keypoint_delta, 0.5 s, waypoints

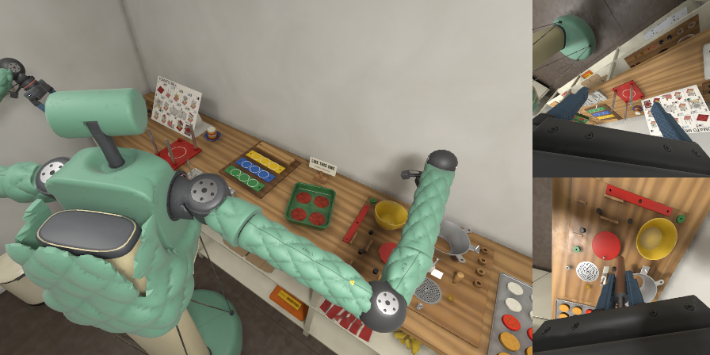R 554 813 674, 0 100 0, 11 0 99, 17. L -971 673 1156, 42 91 5, -12 0 99, 110. Base. Camera 1098, -1 70 71, 100 1 0

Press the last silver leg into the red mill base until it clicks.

R334483614503500518494500485 L500501500499499500499499500 B500500500
